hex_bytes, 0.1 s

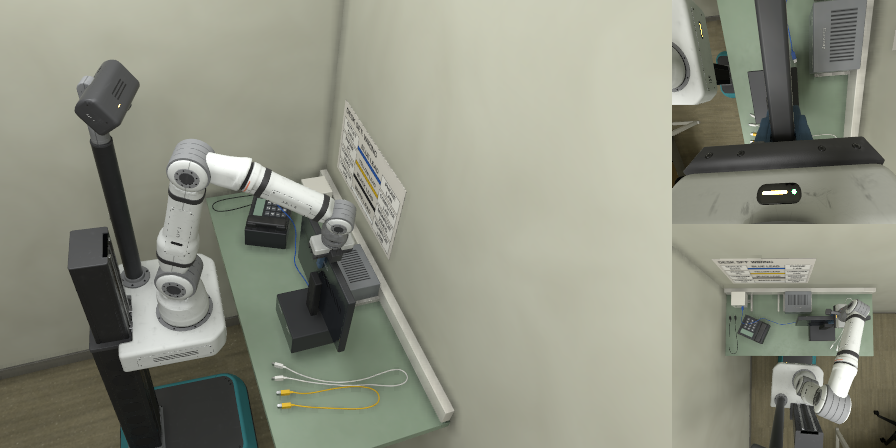R 81 1131 999, -9 98 19, 94 2 35, 22. Base. Camera 1458, 7 70 71, 100 -10 0

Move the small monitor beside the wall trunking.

73F8997D1800800800FF2800800800
